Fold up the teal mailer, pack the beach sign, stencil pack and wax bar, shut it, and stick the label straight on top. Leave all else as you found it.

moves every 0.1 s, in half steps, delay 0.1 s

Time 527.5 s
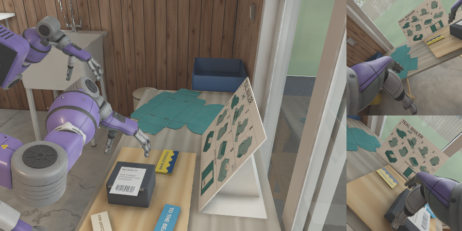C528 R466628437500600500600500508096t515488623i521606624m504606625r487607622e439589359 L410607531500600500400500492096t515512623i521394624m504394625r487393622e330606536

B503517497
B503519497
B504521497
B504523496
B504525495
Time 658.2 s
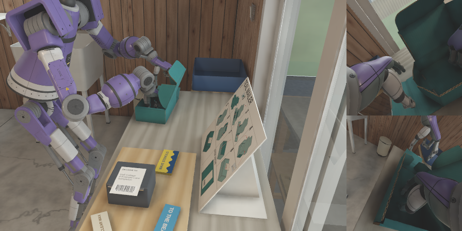C528 R475656554498600492539508592021t515529624i523566625m506565625r490540566e411623494 L490643602512599490404514524084t515502624i524404626m506403625r490460566e413615670

L498530466m500501500
Ri502518503m500499500 L495518469
L495512469
Ri503518503 L495506466
L495502463
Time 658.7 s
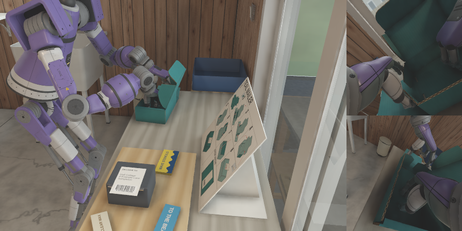C528 R475656554498600492539508592020t515529624i524565626m506564626r490540566e411623494 L489649594518598495404519521083t515502624i523404625m506404625r490460566e411624660

L494502462i501500500
Ri502518502 L492502457
L490502452
L491500450t504501500i503498500
L491502453i503498500
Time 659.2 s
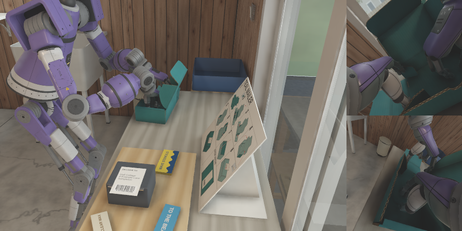C528 R475656554498600492539508592020t515529624i524565626m506564626r490540566e411623494 L487649585519598495404519521080t513501624i523406625m504405625r490460566e412627652

L494500459t503502500i502498500m502499500
Ri502518501 L498500474m502498500
Lm502498500
Li499500500
Rm500501500 Lt500501500
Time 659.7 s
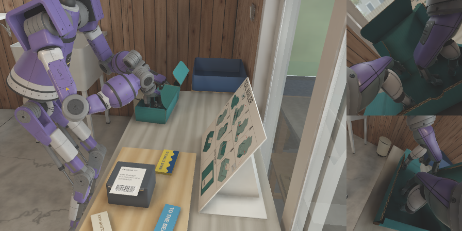C528 R475657554498600492539508592021t515529624i524566625m506564625r490540566e411623494 L485648578519598495404519521083t516502624i525404626m507405625r490460566e412630645

L501498501t500504500i499498500m501495500
L501484501t499504500i499498500
Ri502516503 L499466501500500503500m500495500e520494500
L497448500503500509500
L494442500505502517500t499502500
